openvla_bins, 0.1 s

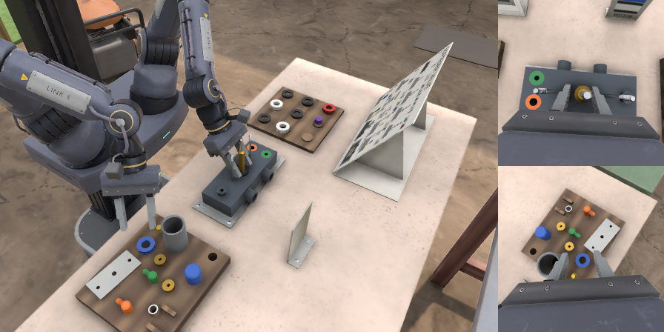R -233 120 812, 4 95 30, -100 6 -7, 48. L -19 2 1007, 41 79 46, -54 62 -58, 39. Base. Camera 806, 1 -68 -73

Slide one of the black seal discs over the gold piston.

128 128 128 128 128 128 112 128 128 128 128 128 128 126 128 128 128
